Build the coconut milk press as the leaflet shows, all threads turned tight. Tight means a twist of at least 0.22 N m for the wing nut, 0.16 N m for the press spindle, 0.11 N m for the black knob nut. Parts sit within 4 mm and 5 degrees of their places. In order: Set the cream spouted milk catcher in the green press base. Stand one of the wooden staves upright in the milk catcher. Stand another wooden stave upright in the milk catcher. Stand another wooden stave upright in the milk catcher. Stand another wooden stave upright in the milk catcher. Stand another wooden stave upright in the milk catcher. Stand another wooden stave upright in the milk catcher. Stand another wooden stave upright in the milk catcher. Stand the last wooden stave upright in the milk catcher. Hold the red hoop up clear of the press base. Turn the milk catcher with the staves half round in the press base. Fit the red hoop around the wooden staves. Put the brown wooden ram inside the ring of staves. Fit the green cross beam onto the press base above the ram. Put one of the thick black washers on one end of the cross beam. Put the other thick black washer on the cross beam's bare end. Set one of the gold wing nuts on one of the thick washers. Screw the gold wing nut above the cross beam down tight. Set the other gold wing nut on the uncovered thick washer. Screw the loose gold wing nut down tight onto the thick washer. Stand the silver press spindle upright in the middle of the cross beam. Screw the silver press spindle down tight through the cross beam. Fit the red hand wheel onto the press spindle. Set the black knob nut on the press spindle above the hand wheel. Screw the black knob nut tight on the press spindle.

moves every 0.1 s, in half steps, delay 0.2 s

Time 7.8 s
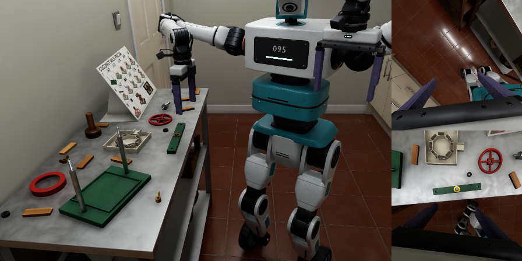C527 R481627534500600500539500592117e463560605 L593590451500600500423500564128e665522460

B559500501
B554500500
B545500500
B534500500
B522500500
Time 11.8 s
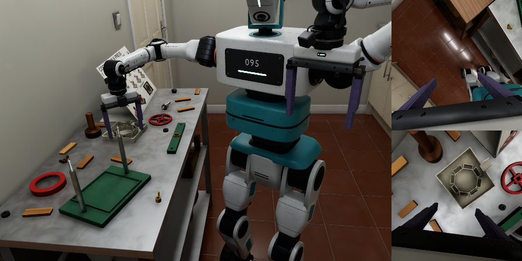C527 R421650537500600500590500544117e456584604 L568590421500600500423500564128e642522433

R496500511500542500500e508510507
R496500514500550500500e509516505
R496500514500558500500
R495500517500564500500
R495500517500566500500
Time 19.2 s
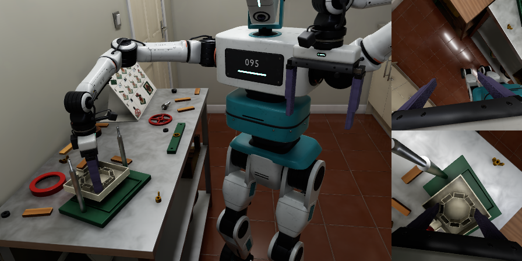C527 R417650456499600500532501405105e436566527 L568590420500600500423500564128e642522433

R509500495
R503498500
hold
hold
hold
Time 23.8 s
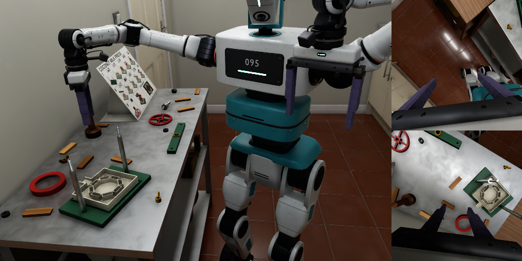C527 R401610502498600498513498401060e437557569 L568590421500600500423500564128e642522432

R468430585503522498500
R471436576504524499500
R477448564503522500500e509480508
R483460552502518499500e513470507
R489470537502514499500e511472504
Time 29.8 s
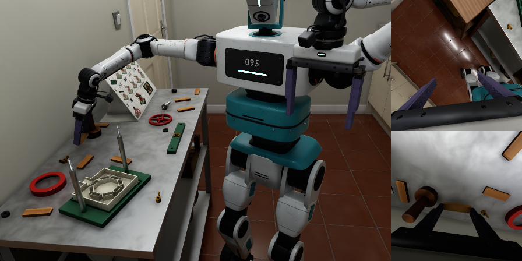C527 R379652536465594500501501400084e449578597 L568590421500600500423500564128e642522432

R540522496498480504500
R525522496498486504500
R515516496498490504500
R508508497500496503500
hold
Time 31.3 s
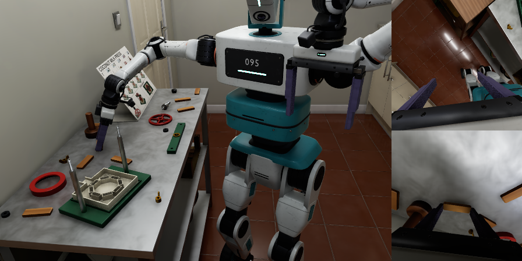C527 R391661535460591491522500403084e456582604 L568590421500600500423500564128e642522432

R500502500500498500518
hold
hold
hold
hold
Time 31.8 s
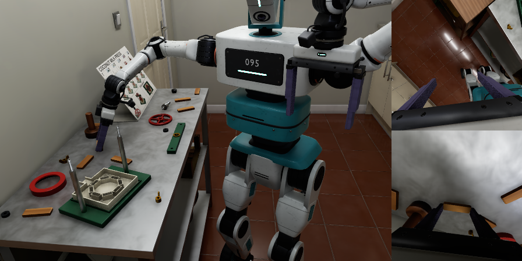C527 R391661535460591491523500403084e456582604 L568590421500600500423500564128e642522433

R500500500
hold
R500494500
R499488498
R500486497507494499500
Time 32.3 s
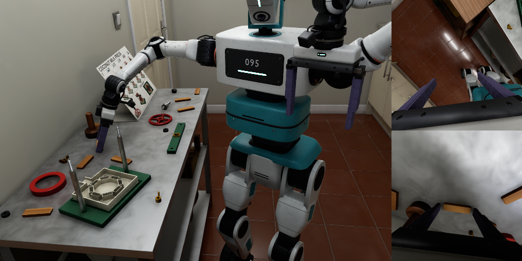C527 R391661535460591491523500403102e456582604 L568590421500600500423500564128e642522433

R501484494513488500497
R499484493520482499500
R500484490526476497500
R499486486535468495500
R499488486541462493473
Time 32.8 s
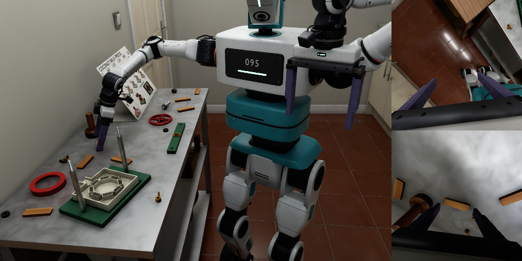C527 R391656534462592499536514408101e451580600 L568590421500600500423500564128e642522433

R499490483545458492500
R499492483548454490479
R499492486549454484500
R501492492548456480490
R506494498547456475500
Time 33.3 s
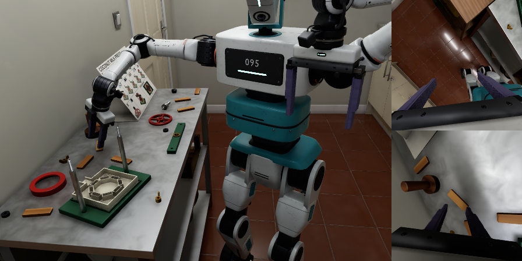C527 R391654530465591522568540439057e441575585 L568590421500600500423500564128e642522433

R507494502544456472497e478484431
R507494505543458468500
R505492506541460465500
R508496507537464463500
R507496505531470465500
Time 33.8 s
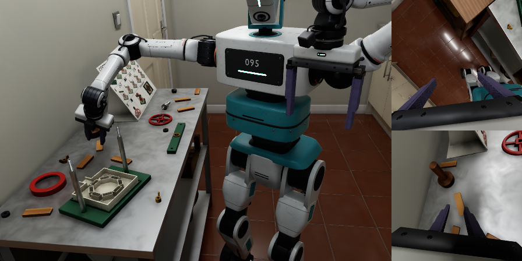C527 R392652530475584548594534491044e434570566 L568590421500600500423500564128e642522433

R504496502526476472500
R502496499520480477500
R502498499513486482500
R502500499508492488500
R500500497
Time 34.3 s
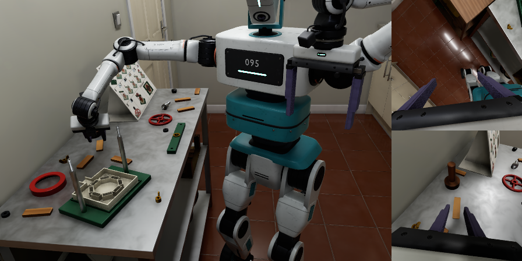C527 R394651530484576563598504520044e432571552 L568590421500600500423500564128e642522433

R499500498502498499500
R500500500
hold
hold
R500506500
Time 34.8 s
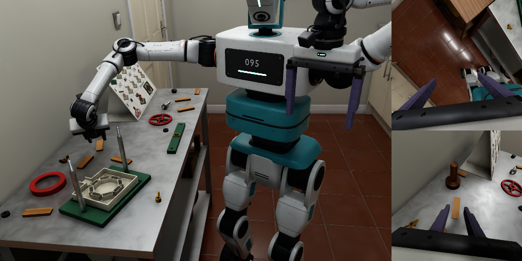C527 R394651530485574565597500523044e432571549 L568590421500600500423500564128e642522433

R500514500
R500526500
R497532500
R498530501501500502500
R500526500
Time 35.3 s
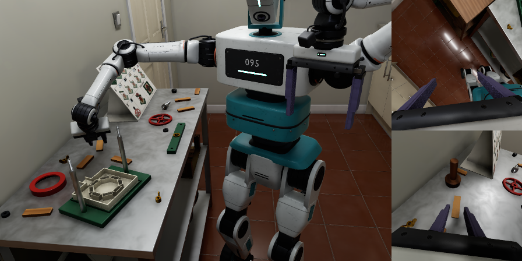C527 R394655530485574565597500523044e432572548 L568590421500600500423500564128e642522433

R500518500
R500510500
hold
hold
R500500500498500501471
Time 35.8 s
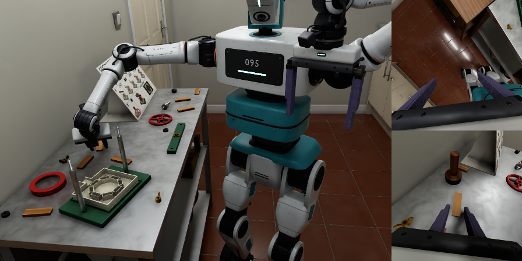C527 R393660530484574566597500523044e432575546 L568590421500600500423500564128e642522433

hold
hold
hold
hold
hold
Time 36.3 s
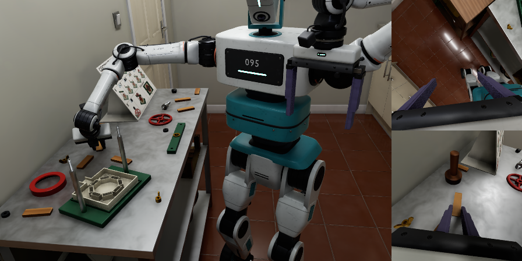C527 R393660530484574565597501523025e432575547 L568590421500600500423500564128e642522433

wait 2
R500494500e500492497
R500484500
R502468499
R500452500
R500436500
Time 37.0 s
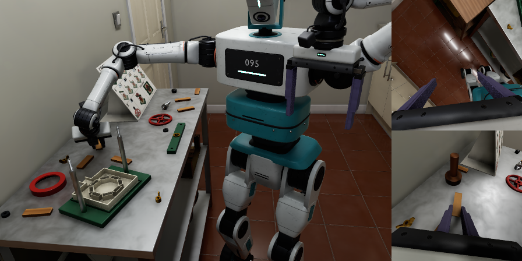C527 R394658530484574565597501523025e432574547 L568590421500600500423500564128e642522433

R501424494499500498500
R500424484493500498500
R502432473488500497500
R504450456481498495500
R504472443473496496500
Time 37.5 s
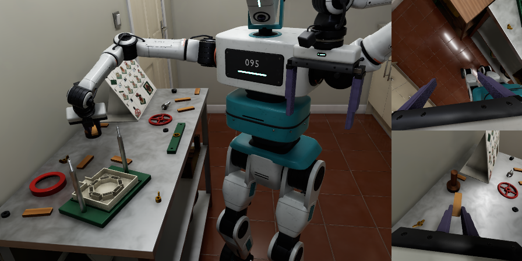C527 R394639528484577561597501523025e433567552 L568590421500600500423500564128e642522433

R504496428465494495500
R505514414459494494500
R505524404454496493500e499504506
R506526398451496493500e499506508
R509520396451496493500e500512513
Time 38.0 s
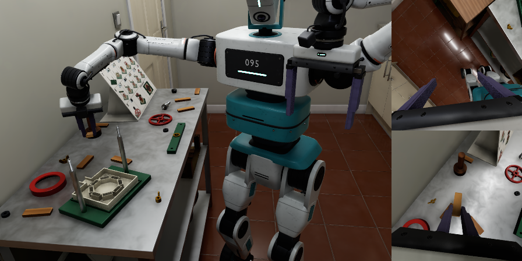C527 R395636508487593534596504527025e433564554 L568590421500600500423500564128e642522433

R511512394450496491500e500514513
R512500393450498491500
R511490392450500491500
R511480392450502491500
R509470393448504490500
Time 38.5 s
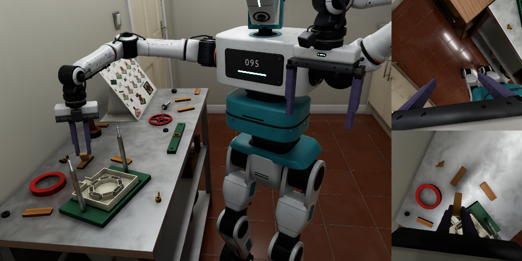C527 R398638476495598483596510526025e433568555 L568590421500600500423500564128e642522433

R509458396450506489500
R507450400450508489500
R505442404448508490500
R502434409450510489500
R498424417450514486500
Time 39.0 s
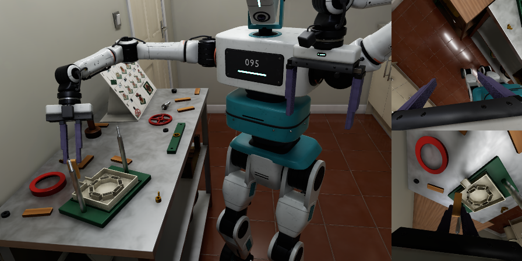C527 R400628450501583444598510517025e433571555 L568590421500600500423500564128e642522433

R496416424450516486500e500512503
R489410432450518486500e500512503
R484406441450520486500e500514503
R478404453452522485500e499512506
R471402464452526485500
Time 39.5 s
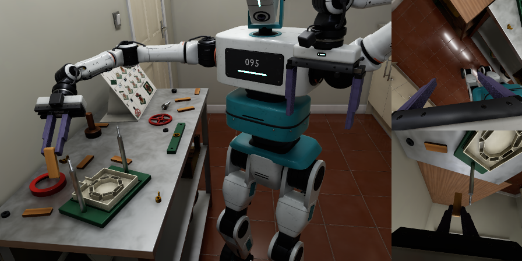C527 R399605428499548412600500499025e432575555 L568590421500600500423500564128e642522433

R466402476452530482500
R462406487457530481500
R459422500462530481500
R464436506468530485500
R464440516469530484500e504432499
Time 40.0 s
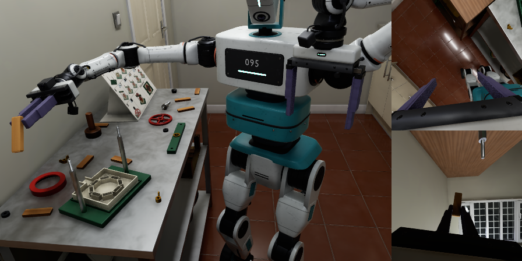C527 R388577421476506403594476475025e432575556 L568590421500600500423500564128e642522433

R454444529471536480500e508434501
R446456541473542478500e509442495
R445470549476546476500e508456494
R450488553480546475500e505474493
R460506555486546476500e501490489
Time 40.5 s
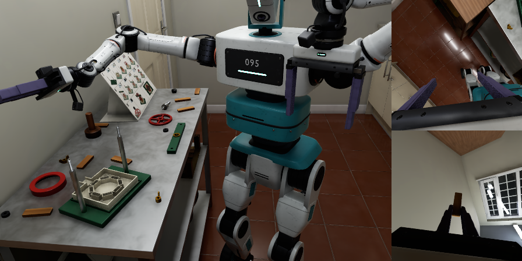C527 R376563430443489419574449455025e434559556 L568590421500600500423500564128e642522433

R468522559490546475500e500496487
R478538559497544474500
R488550556502544473500
R503562552506542472500
R515572547512540473500
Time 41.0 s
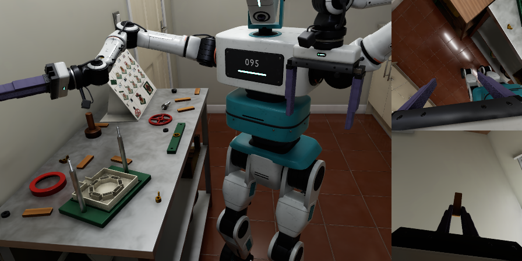C527 R368571446413502451535433435025e435556553 L568590421500600500423500564128e642522433

R527580540519538472500e504486451
R539588533523534471500e507486441
R552592527525532470500
R563594521529530469500
R572596514533526468500
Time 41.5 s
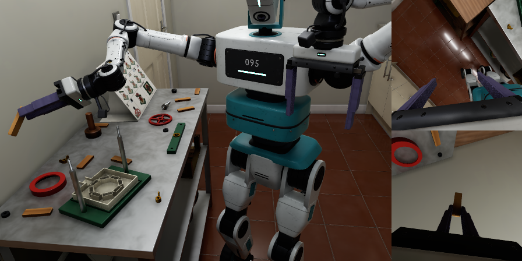C527 R377593457406532486492443418025e436554539 L568590421500600500423500564128e642522433

R580596508535522467500
R588594501534518465500e524510417
R586588498531514468500e527510422
R574576497529512472500
R563566499523510474500
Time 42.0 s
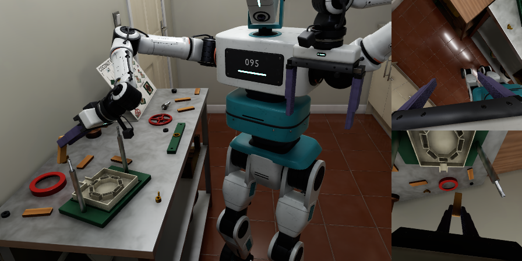C527 R400619459421558518463478410025e441557517 L568590421500600500423500564128e642522433

R547552498517506479500
R532538498512504486500
R517524499507502492500
R507514499502500496500
R501506502
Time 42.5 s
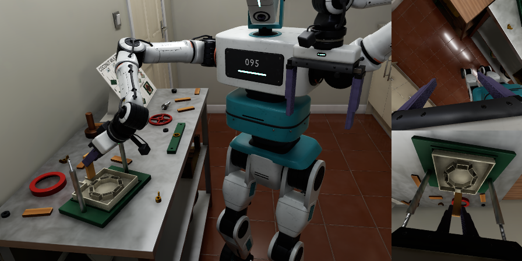C527 R411632458433567533456499410025e445564507 L568590421500600500423500564128e642522433

R498502501500500500500
hold
hold
R500502500
R500506500
R499508498502500499500
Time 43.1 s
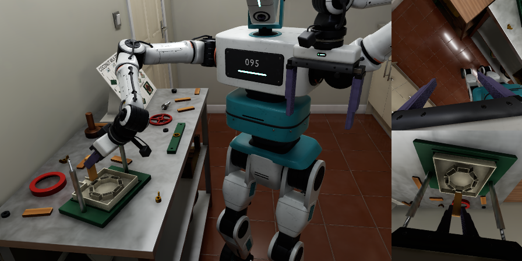C527 R411633458433567533456500410025e445564507 L568590421500600500423500564128e642522433

R499510498
R500512500
R500512500
R500510500
R500510500
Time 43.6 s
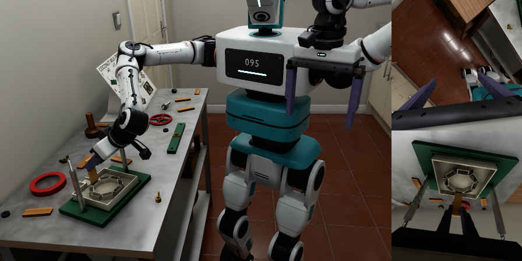C527 R411636458434567533456501410025e445566506 L568590421500600500423500564128e642522433

R500512500
R500512500
R500510500
R500510500
R500512500
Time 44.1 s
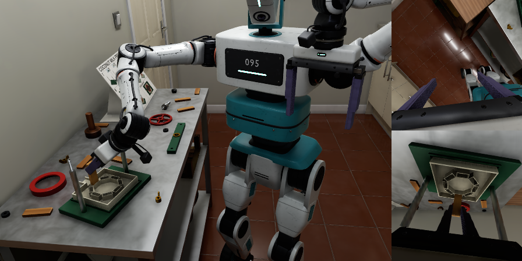C527 R411639458434567533456501410025e445567506 L568590421500600500423500564128e642522433

R500510500
hold
hold
R500502500500500500500
hold
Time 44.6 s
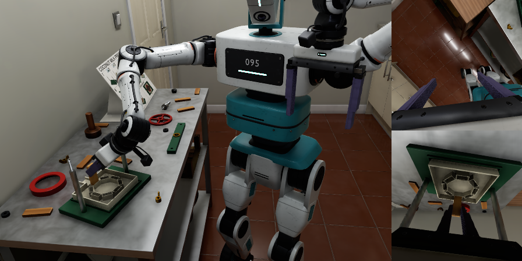C527 R411640458433567533455500410025e446569505 L568590421500600500423500564128e642522433

hold
hold
hold
R500500500
hold
hold
hold
R500500500500500500510
R500500500500500500505
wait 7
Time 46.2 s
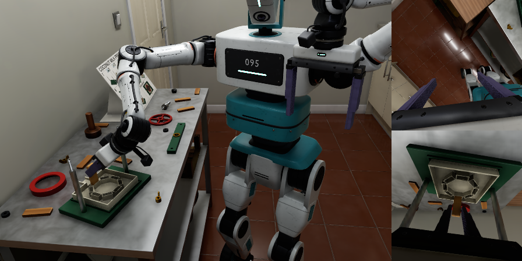C527 R411640458433567533456500410030e446569505 L568590421500600500423500564128e642522433

R502498499
R503490498497500500500
R503476500492502496500
R499464506483506495500
R496458514475510494500
